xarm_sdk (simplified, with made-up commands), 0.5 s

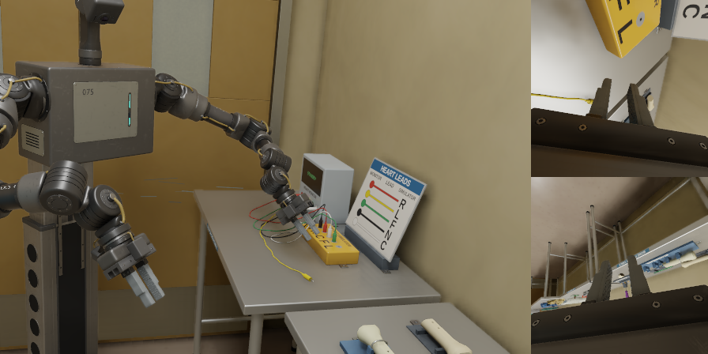R 682 -280 174, 62 18 -76, -28 96 0, 24. L 601 430 101, 71 11 -69, 67 21 72, 24. Base. Camera 1401 -898 688, -58 77 -26, 78 62 9
right.set_servo_cartesian([681.6, -279.9, 173.6, 179.8, 40.3, -163.8])
right.set_gripper_position(186)
left.set_servo_cartesian([600.6, 429.8, 101.2, 134.0, 4.2, 102.8])
left.set_gripper_position(189)
base.move(0.0, 0.0, 0.0)

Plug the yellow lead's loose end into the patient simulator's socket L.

right.set_servo_cartesian([681.5, -279.9, 173.6, 179.8, 40.3, -163.8])
left.set_servo_cartesian([606.8, 399.2, 94.6, 140.3, 21.8, 115.1])
